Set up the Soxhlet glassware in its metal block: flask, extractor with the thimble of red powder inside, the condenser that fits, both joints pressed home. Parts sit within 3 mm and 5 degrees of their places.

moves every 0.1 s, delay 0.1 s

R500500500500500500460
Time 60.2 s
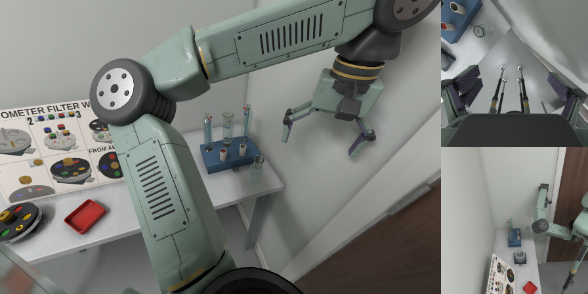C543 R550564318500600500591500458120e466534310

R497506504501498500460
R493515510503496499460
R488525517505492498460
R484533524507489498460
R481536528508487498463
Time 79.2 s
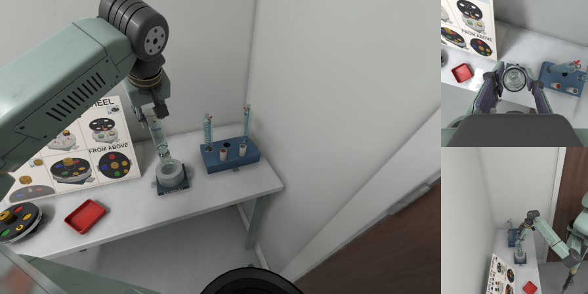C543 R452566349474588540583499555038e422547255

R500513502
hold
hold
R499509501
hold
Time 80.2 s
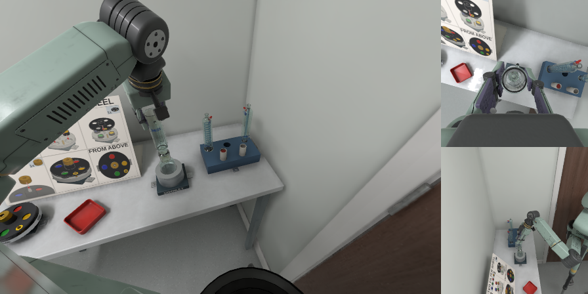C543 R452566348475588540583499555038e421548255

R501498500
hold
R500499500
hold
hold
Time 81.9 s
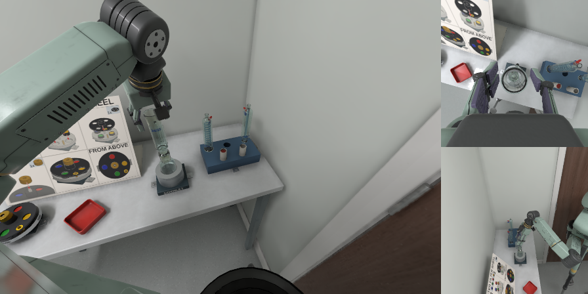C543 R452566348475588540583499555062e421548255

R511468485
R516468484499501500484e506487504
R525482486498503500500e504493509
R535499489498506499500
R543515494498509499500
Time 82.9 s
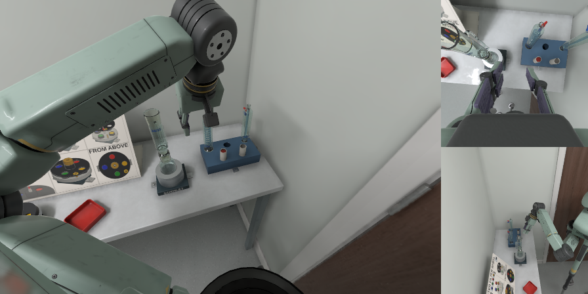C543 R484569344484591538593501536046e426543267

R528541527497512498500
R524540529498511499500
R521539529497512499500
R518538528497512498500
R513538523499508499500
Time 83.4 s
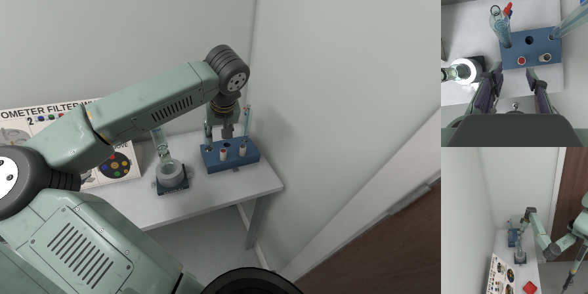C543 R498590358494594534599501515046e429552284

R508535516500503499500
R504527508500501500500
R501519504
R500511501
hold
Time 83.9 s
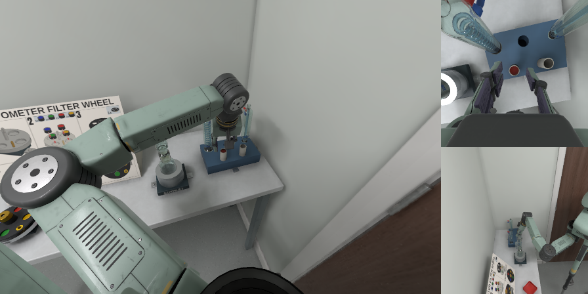C543 R501605364496594534600500510046e431560291

hold
hold
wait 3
R500508501
R500516501
R500519500
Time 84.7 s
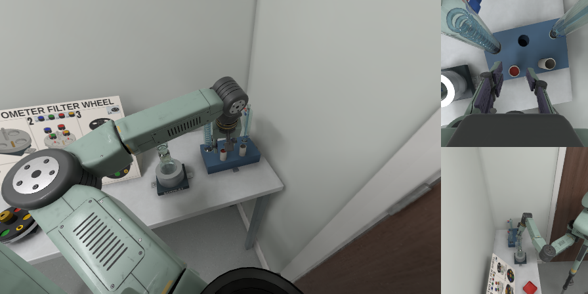C543 R501608364496594534600500510046e431561291

R500515500
R500509500
hold
hold
R500499500500500500476
hold
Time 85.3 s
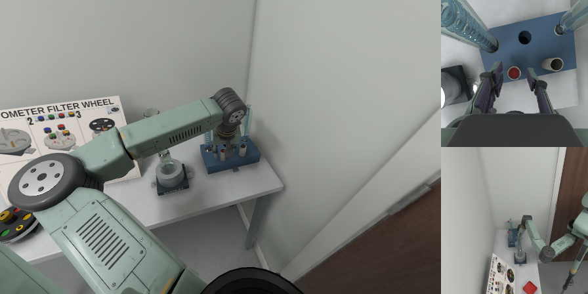C543 R501613364497594534600500510046e430564291

hold
hold
hold
hold
R499500500500500500497
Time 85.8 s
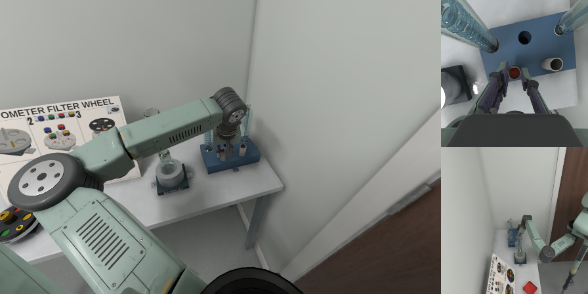C543 R501613364497594534600500510024e430564291

hold
R500500500
hold
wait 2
R500489500
R500475500
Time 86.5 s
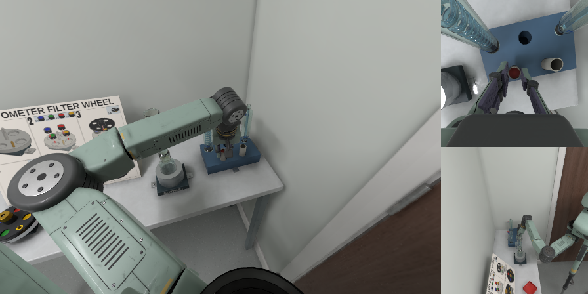C543 R501613364497594534600500510024e430564291

R500463499
R499457499
R495455497
R492454494500501500500
R487454489500503500500
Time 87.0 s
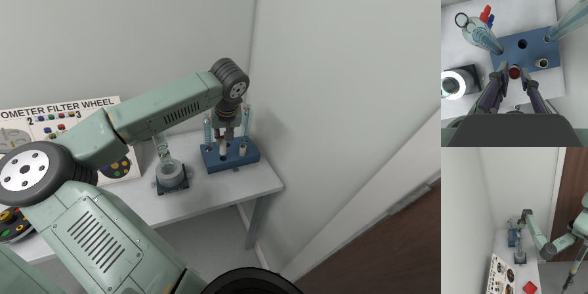C543 R500594364497594534600500510024e432555290

R483454486500505500500
R479455484500506500500
R476455483500506500500
R475457484500506500500
R473457485500506500500
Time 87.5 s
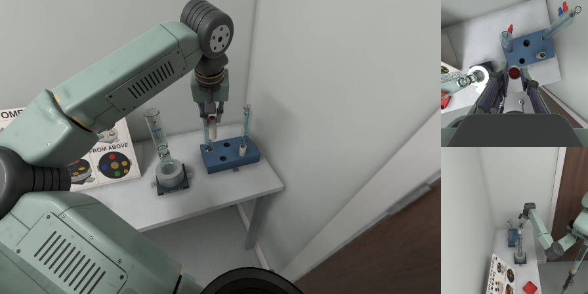C543 R491569356500594534600500501024e429548280

R470459486500506500500
R467460487500506500500
R464464489499505501500
R462467491499504501500
R458470493500504500500e499490483
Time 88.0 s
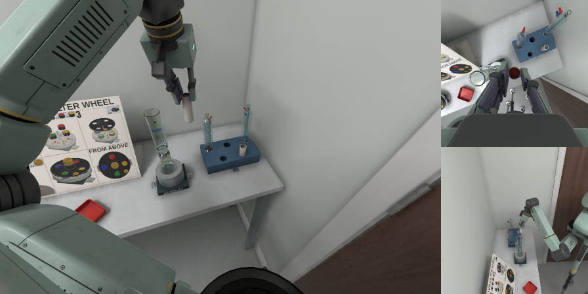C543 R474548349504594534599500490024e427544271

R458476495500505500500e499492485
R462483497500504501500e499495489
R471492500500503501500e499496490
R483502501e498499491
R493508500
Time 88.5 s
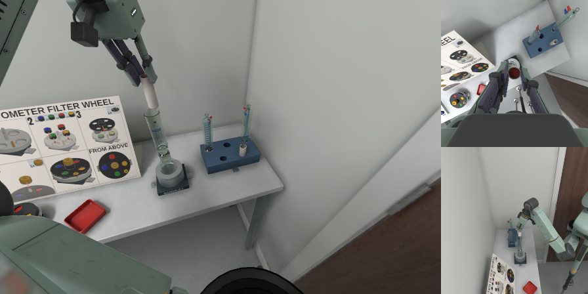C543 R455536346506594534598500482024e426541265

R499507500
hold
hold
R500500500
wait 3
R500507500
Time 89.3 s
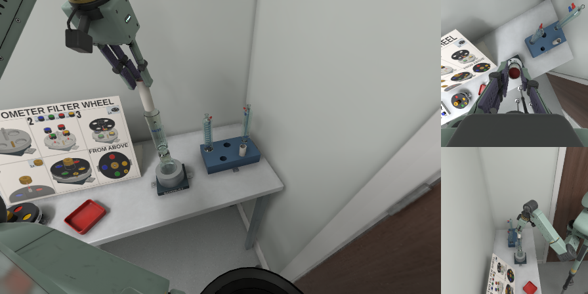C543 R453539346506594534598500482024e425542263

R499516500500500499500
R499524500
R499528500
R500527500e494510488
R500523500e497500484
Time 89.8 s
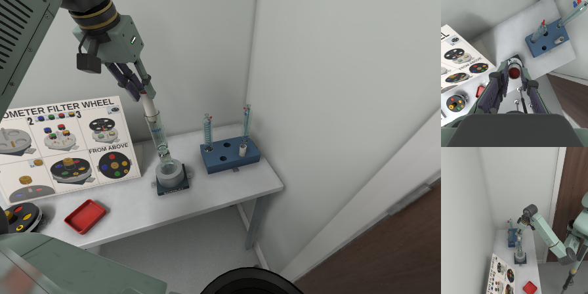C543 R452548346507594534598499482024e422548262

R500517500e497502487
R500511500e498503495
R500506500
hold
hold
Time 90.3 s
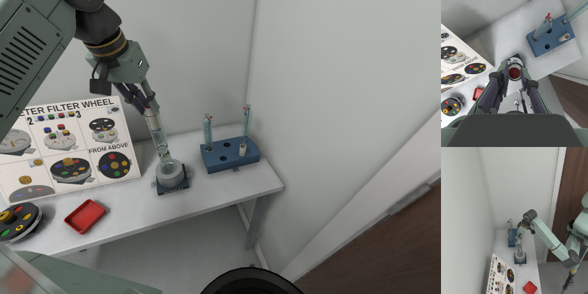C543 R453556346507594534598499482024e421549256

hold
R500500500500500500506
hold
hold
hold
hold
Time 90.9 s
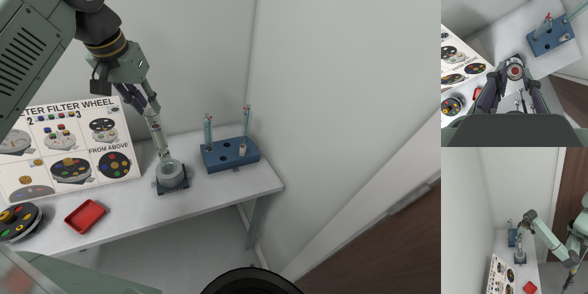C543 R452556346507594534598499482030e421550257

hold
hold
hold
R502489501
R506480503500500500528
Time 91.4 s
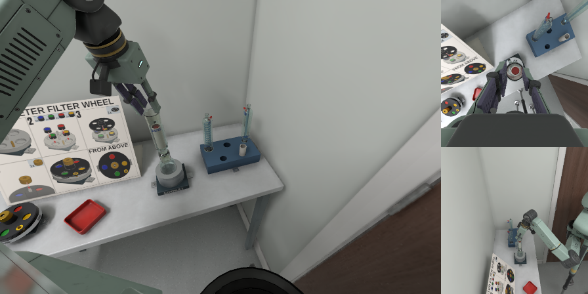C543 R453555346507594533598499482030e421550257

R517483507503500500500
R528494512505499499500
R539505518507499499500
R544515520509499499500
R541527518510499499500
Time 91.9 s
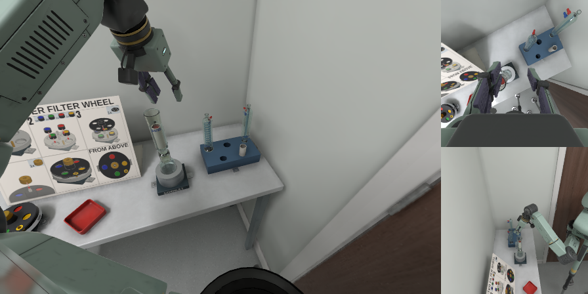C543 R466551352507591541599500483056e423546262

R536537515510498498500
R528545512511498498500
R520550510511499498500e489530492
R513552506511499498500
R508554504510499498500
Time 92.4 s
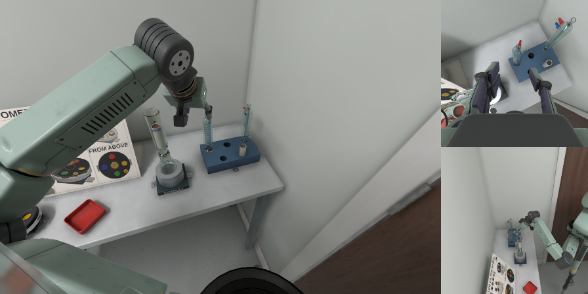C543 R482573360508581557599501486058e420556264

R505554503510499498500
R503551503509499498500
R504544506506499499500
R503534510504499499500
R503524513
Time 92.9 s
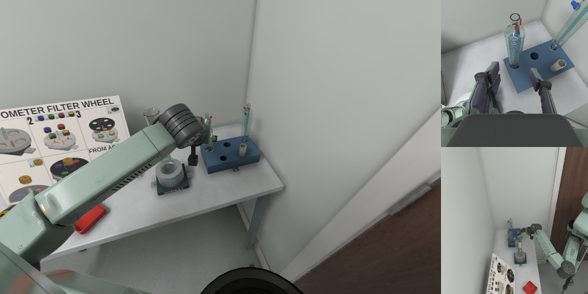C543 R484599362508572569599500488058e416574258

R502514513
R501506508
R500502503
hold
hold
hold
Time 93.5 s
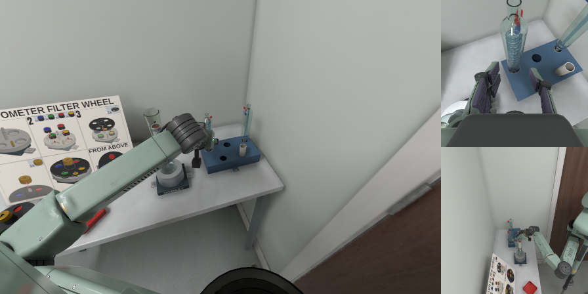C543 R485604367509571570599499488058e417579261

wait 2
R501505509
R502509519
R503511526
R503510526
R502509522
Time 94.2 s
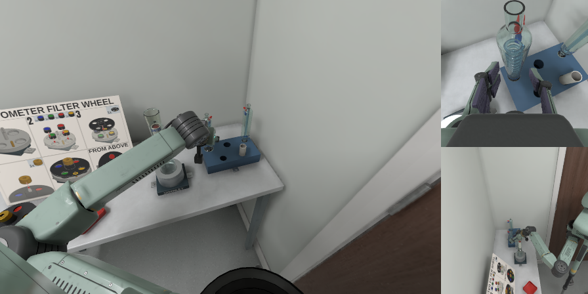C543 R486608375509571570599499488058e418580267

R502507516e505507514
R501504509
hold
hold
R500499499500500500464
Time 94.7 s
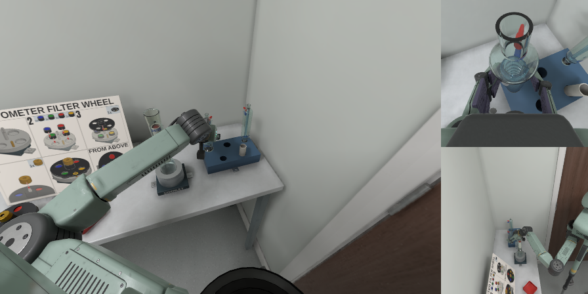C543 R487610381509571570599500488058e420582273

hold
hold
hold
hold
hold
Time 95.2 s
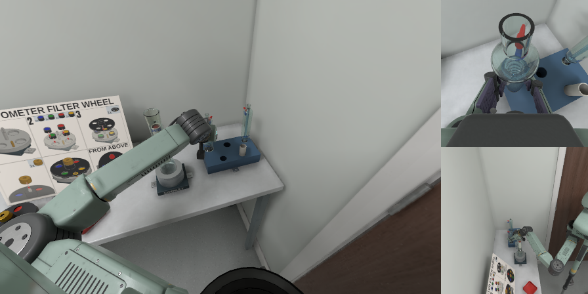C543 R487610381509571570599500488035e420582273

hold
hold
hold
hold
R500488500
R500475500
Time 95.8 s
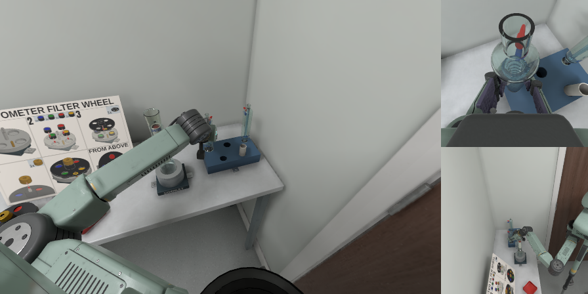C543 R487610381509571570599500488034e420582273

R499464500
R499457500
R498453498501499500500
R497453497501497500500
R494451495500493500500
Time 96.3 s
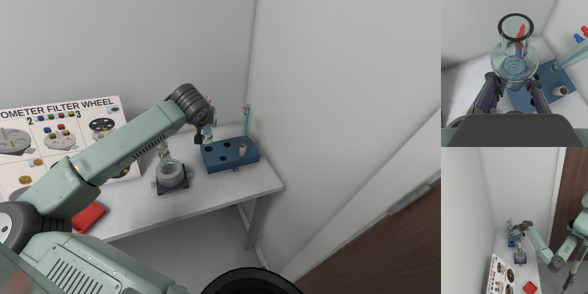C543 R486591380508571570599500489034e421570274

R491449493500488500500e507466502
R489449490500486500500e508466500
R487450488500486501500
R483451485500485501500
R480453482500485500500
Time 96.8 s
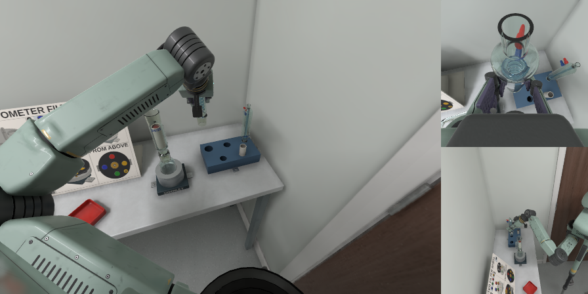C543 R481565376494571570600500509034e424553273

R477457479500485500500
R474461477500486500500e503485489
R471465473500486500500e499495492
R467470471500486500500e498497488
R465476469500486501500e497497483
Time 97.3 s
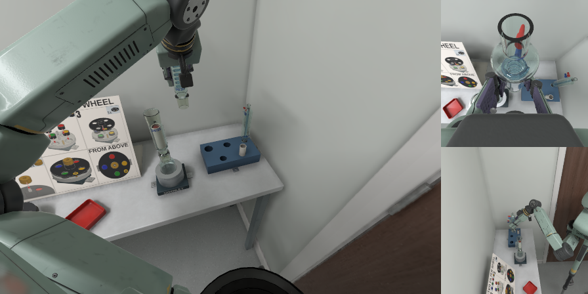C543 R469543364476571566594499534034e427542267

R467482469500487501500e496497480
R473489475500490500500e496499482
R480496482499493500500e496504490
R488504491e496506494
R495509496e497503492
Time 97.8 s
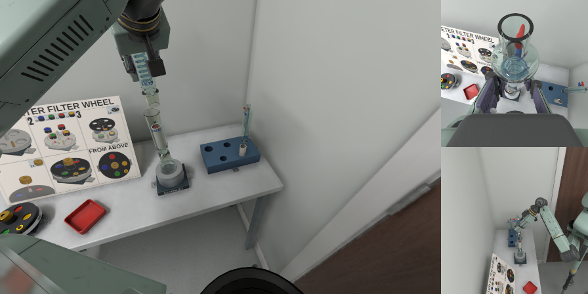C543 R454534350463571560585499552034e425542259

R499507499500499500500
hold
R500500500500500500500
hold
hold
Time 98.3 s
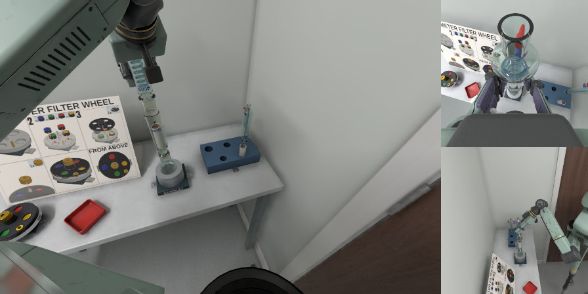C543 R452537349462571560584500554034e424542257

hold
hold
R499506500
R499513500
R499517500
R500517500
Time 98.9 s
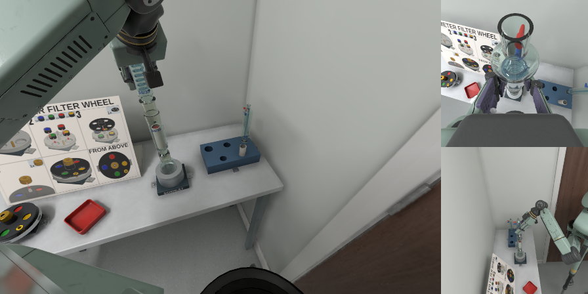C543 R452539349462571560584500554034e423544256

R500516500500500499500e497506494
R500514500e498502491
R500511500e500497490
R500508501e500496491
R500509501e500499494
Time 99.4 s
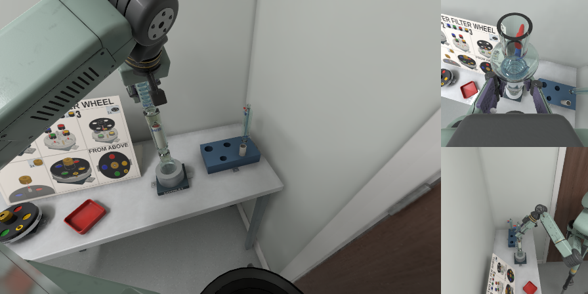C543 R452547349462571560584499554034e422546253

R499511502
R499512502
hold
hold
R499507502
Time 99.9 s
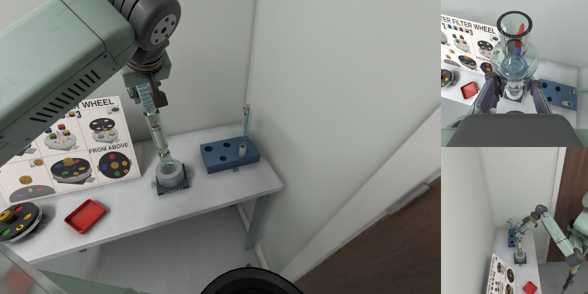C543 R452547349462570560584500554034e422545252

R499504501
R500500501
R500498500
R500497500
hold
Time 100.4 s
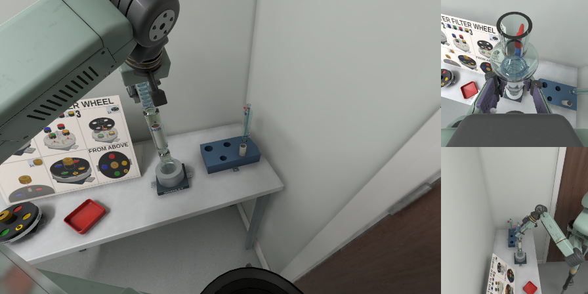C543 R452547349462571560584500554034e422544251

hold
hold
hold
R501499500501500500500
R501499500501500501500
R500501500
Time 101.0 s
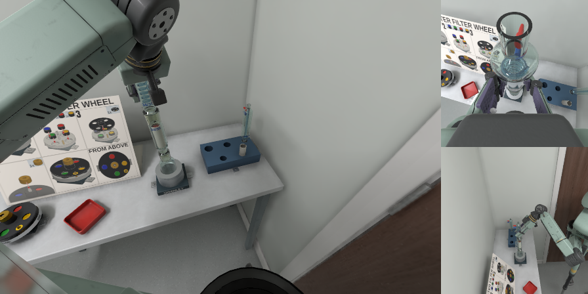C543 R452546349462571560584500554034e422544251

R500502500501500500530
hold
hold
hold
R500501500
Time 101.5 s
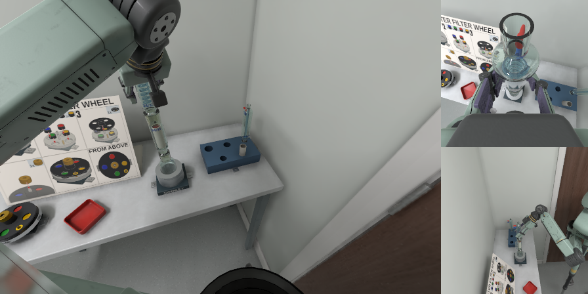C543 R452547349462570560584500554052e422544251

hold
R501500498
R506500489
R513500478
R519500470
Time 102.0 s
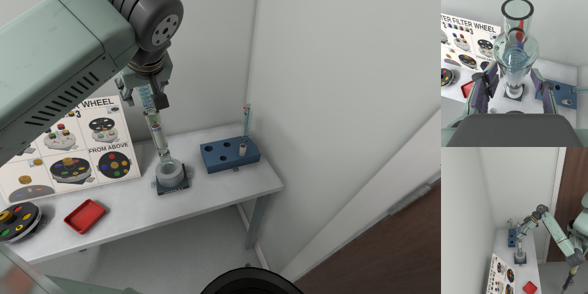C543 R454547346462570560584500554064e422544250

R521500467
R518500472
R512500481
R506501490499500500500
hold
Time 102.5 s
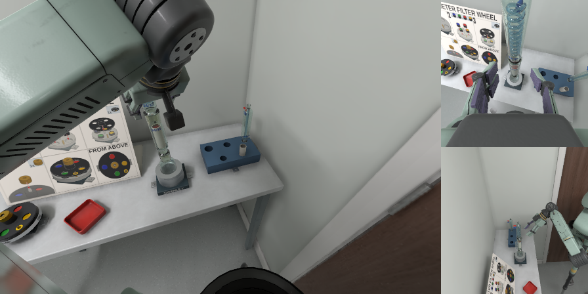C543 R462547332462570561584500554064e422543244

hold
R500500500
hold
hold
hold
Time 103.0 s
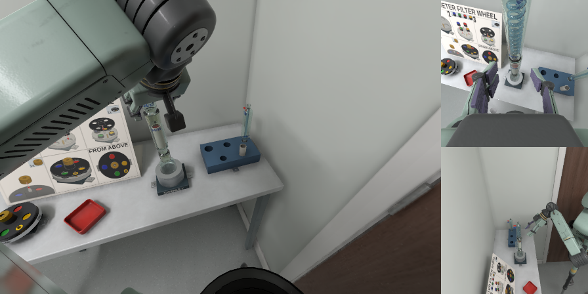C543 R462547332462570560584500554064e422543244

hold
hold
hold
hold
hold
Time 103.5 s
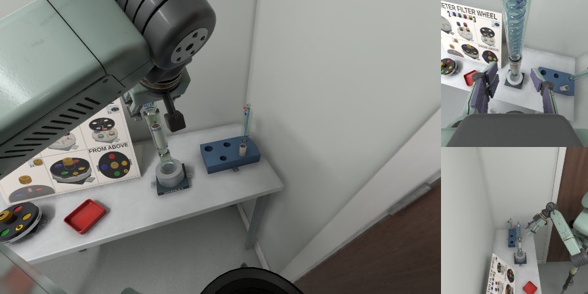C543 R462547332462570560584500554064e422543244

done
